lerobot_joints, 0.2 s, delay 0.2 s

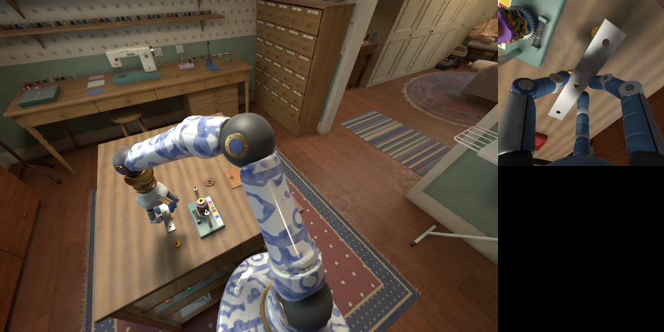R joints -8 36 46 94 -29 62 -41, 424 319 141, 0 0 -100, -25 97 0, 25, tips 0 -25 147, 14 12 144, -14 12 144. Torso joints 510. Base. Camera 17 129 720, 67 -19 -72, -28 -96 0
{"j1.pos": -8.4, "j2.pos": 35.6, "j3.pos": 46.4, "j4.pos": 94.4, "j5.pos": -28.6, "j6.pos": 62.2, "j7.pos": -41.2, "grip.pos": 18, "thumb_x.pos": 0.0, "thumb_y.pos": -25.3, "thumb_z.pos": 146.7, "index_x.pos": 13.9, "index_y.pos": 11.9, "index_z.pos": 144.3, "middle_x.pos": -13.9, "middle_y.pos": 11.8, "middle_z.pos": 144.3, "t1.pos": 510.2, "forward.pos": 0.0, "left.pos": 0.0, "turn_left.pos": 0.0}

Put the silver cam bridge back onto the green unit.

{"j1.pos": 1.2, "j2.pos": 29.6, "j3.pos": 48.3, "j4.pos": 98.3, "j5.pos": -24.7, "j6.pos": 63.4, "j7.pos": -48.9, "grip.pos": 7, "thumb_x.pos": 0.0, "thumb_y.pos": -14.2, "thumb_z.pos": 142.7, "index_x.pos": 10.5, "index_y.pos": 4.5, "index_z.pos": 141.6, "middle_x.pos": -10.6, "middle_y.pos": 4.9, "middle_z.pos": 142.0, "t1.pos": 510.2, "forward.pos": -0.1, "left.pos": 0.1, "turn_left.pos": 0.0}
